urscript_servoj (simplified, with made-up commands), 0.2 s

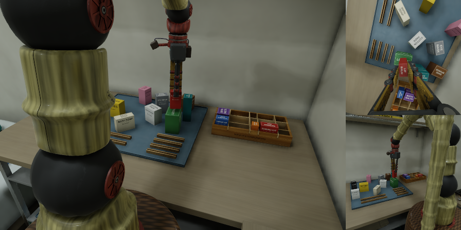R joints 11 8 27 89 1 57 70, 581 -105 183, 0 1 -100, 99 14 0, 25. Torso joints 143. Base. Camera -209 -159 515, 87 7 -49, 9 -100 1
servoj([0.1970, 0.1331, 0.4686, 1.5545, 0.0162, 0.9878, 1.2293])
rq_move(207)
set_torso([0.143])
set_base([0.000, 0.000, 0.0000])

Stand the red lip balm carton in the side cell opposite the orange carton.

servoj([0.2961, 0.2071, 0.4462, 1.4734, 0.0043, 1.0120, 0.8926])
rq_move(215)
set_base([0.000, 0.000, -0.0003])
